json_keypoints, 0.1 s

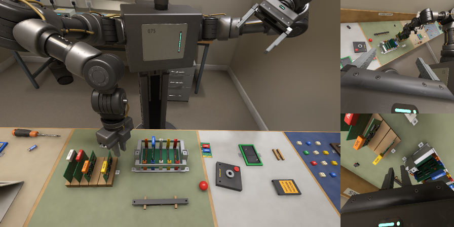R 548 -269 145, 13 -3 -99, -68 72 -11, 19. L 452 198 472, 26 -77 -58, -79 -51 33, 110. Base. Camera 873 -222 639, -66 26 -71, 29 95 7
{"right": {"points": [532.8, -265.5, 264.2, 561.1, -283.2, 147.3, 534.7, -255.2, 143.1]}, "left": {"points": [421.1, 290.9, 541.4, 400.6, 164.9, 493.2, 503.5, 231.7, 450.2]}, "base": [0.0, 0.0, 0.000]}

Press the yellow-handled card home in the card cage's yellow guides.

{"right": {"points": [541.9, -285.6, 264.7, 559.4, -306.0, 146.1, 543.8, -270.6, 144.1]}, "left": {"points": [420.8, 290.9, 541.2, 400.3, 164.9, 493.0, 503.2, 231.7, 449.9]}, "base": [0.1, 0.0, 0.000]}
